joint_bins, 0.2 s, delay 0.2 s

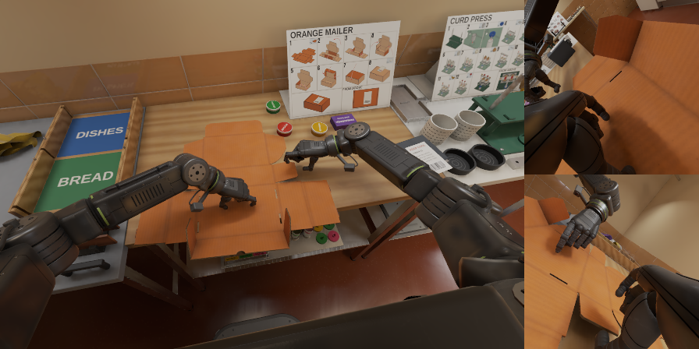R joints 42 39 -52 58 124 -63 -90, 553 -193 40, 4 44 -90, 24 87 43, 32, tips 13 9 91, 13 70 92, 5 37 63, -8 34 55, -18 33 50. L joints 54 27 -80 85 85 -52 -47, 459 -3 14, 0 0 -100, 6 100 0, 43, tips 13 -1 100, 12 -77 100, 5 -37 63, -8 -33 55, -18 -32 50. Torso joints 823. Base. Head -10 54. Camera 127 -14 623, 58 -10 -81, -17 -98 0

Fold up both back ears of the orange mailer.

127 124 128 131 125 133 132 101 128 128 128 128 128 128 128 128 128 128 128 128 128 128 128 128 128 128 127 128 128 127 136 128 128 128 128 128 128 128 128 128 128 128 128 128 128 128 128 128 128 128 128 128
